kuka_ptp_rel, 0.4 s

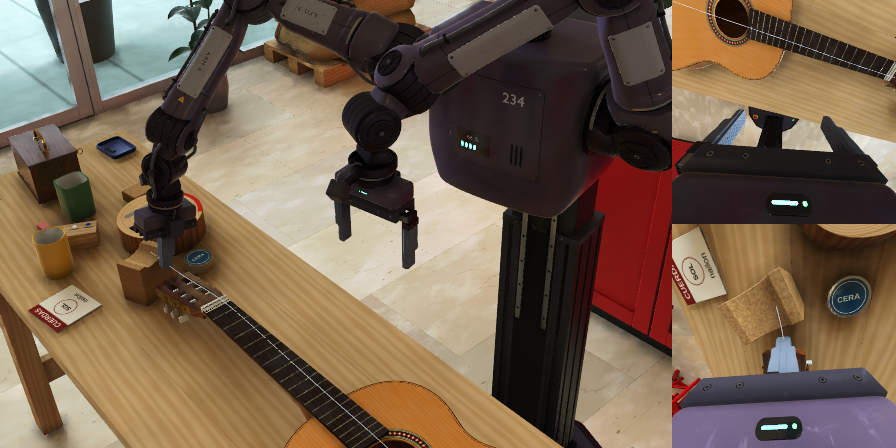R joints -30 113 -16 94 -32 12 27, 402 -565 867, 17 -4 -99, -97 18 -17, 0. L joints 155 -4 -128 110 -26 48 -149, 371 -57 1105, 0 0 -100, 0 -100 0, 110. Torso joints 755. Base. Camera 1173 591 1853, -61 -55 -56, -64 76 -5

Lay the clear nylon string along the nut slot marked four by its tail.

R: PTP_REL {A1 6.35, A2 3.17, A3 -4.93, A4 1.82, A5 -0.44, A6 2.62, A7 0.99}
L: PTP_REL {A1 0.17, A2 0.09, A3 0.06, A4 -0.06, A5 -0.04, A6 0.26, A7 -0.04}
SET_torso({t1 -1.7})
